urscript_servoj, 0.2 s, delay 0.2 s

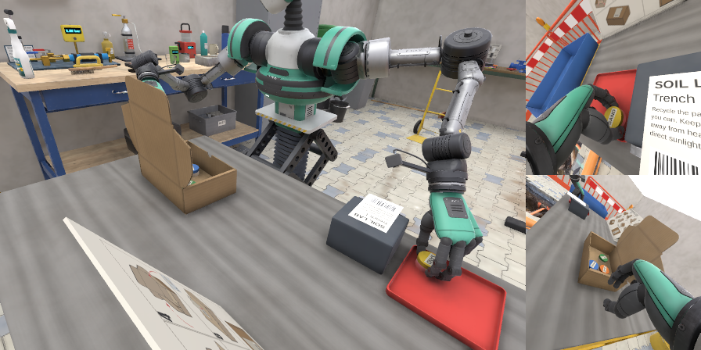R joints 39 39 -22 108 83 -73 -33, 499 -102 106, 10 28 -95, 34 89 30, 30, tips 15 24 124, 23 69 126, 6 69 125, -10 40 66, -21 39 59. L joints 59 113 -80 103 64 -34 56, 353 646 20, 0 0 -100, -73 -68 -1, 38, tips 15 -20 124, 23 -72 125, 6 -74 125, -10 -40 60, -21 -40 55. Torso joints 237. Base. Camera 871 670 409, -64 -59 -49, -70 71 7
servoj([0.6889, 0.6745, -0.3855, 1.8823, 1.4444, -1.2781, -0.5813]) # right
rq_move(177) # right
set_thumb([0.015, 0.024, 0.124]) # right
set_index([0.023, 0.069, 0.126]) # right
set_middle([0.006, 0.069, 0.125]) # right
set_ring([-0.010, 0.040, 0.066]) # right
set_little([-0.021, 0.039, 0.059]) # right
servoj([1.0286, 1.9710, -1.3881, 1.7982, 1.1237, -0.5986, 0.9834]) # left
rq_move(154) # left
set_thumb([0.015, -0.020, 0.124]) # left
set_index([0.023, -0.072, 0.125]) # left
set_middle([0.006, -0.074, 0.125]) # left
set_ring([-0.010, -0.040, 0.060]) # left
set_little([-0.021, -0.040, 0.055]) # left
set_torso([0.237])
set_base([0.000, 0.000, 0.0000])

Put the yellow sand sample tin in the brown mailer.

servoj([0.6892, 0.6745, -0.3855, 1.8814, 1.4448, -1.2783, -0.5817]) # right
set_thumb([0.015, 0.025, 0.124]) # right
set_little([-0.021, 0.040, 0.059]) # right
servoj([1.0565, 2.0553, -1.2447, 1.8661, 1.2967, -0.6952, 0.7608]) # left
rq_move(194) # left
set_thumb([0.016, -0.030, 0.123]) # left
set_index([0.023, -0.069, 0.124]) # left
set_middle([0.006, -0.068, 0.124]) # left
set_ring([-0.010, -0.040, 0.058]) # left
set_little([-0.021, -0.041, 0.053]) # left
